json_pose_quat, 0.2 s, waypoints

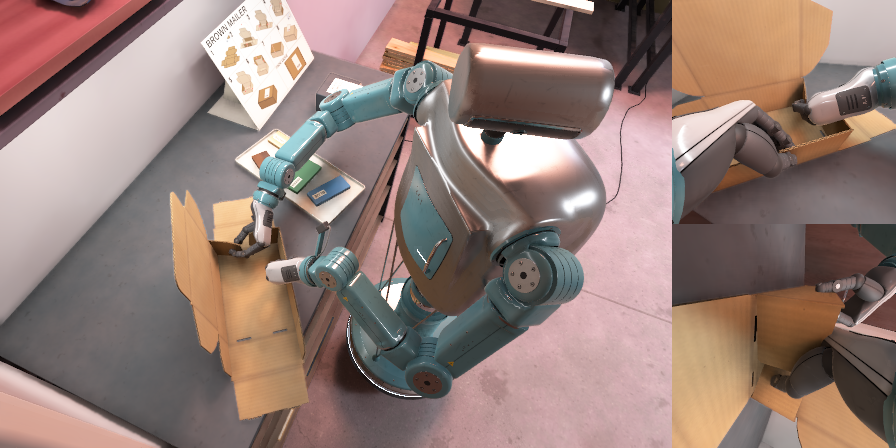R 555 -115 38, 82 11 -55, -16 99 -3, 0, tips 15 36 123, 21 51 125, 4 48 124. L 454 -39 58, -5 -58 -81, -100 -4 9, 0, tips 13 -33 123, 21 -43 122, 5 -46 122. Base. Camera 499 443 957, -19 -52 -83, -96 26 5
{"right": {"position": [0.555, -0.115, 0.038], "rotation": [0.471, -0.078, 0.878, 0.023], "gripper": 0.000, "thumb": [0.015, 0.036, 0.123], "index": [0.021, 0.051, 0.125], "middle": [0.004, 0.048, 0.124]}, "left": {"position": [0.454, -0.039, 0.058], "rotation": [0.240, 0.697, -0.650, 0.188], "gripper": 0.000, "thumb": [0.013, -0.033, 0.123], "index": [0.021, -0.043, 0.122], "middle": [0.005, -0.046, 0.122]}, "base": [0.000, 0.000, 0.000]}

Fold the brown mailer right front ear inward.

{"right": {"position": [0.556, -0.107, 0.021], "rotation": [0.478, -0.097, 0.873, -0.015], "thumb": [0.016, 0.048, 0.120], "index": [0.020, 0.042, 0.121], "middle": [0.004, 0.045, 0.122]}, "left": {"position": [0.454, -0.041, 0.055], "rotation": [0.241, 0.698, -0.649, 0.185], "thumb": [0.019, -0.062, 0.111], "index": [0.019, -0.033, 0.116], "middle": [0.005, -0.035, 0.114]}}
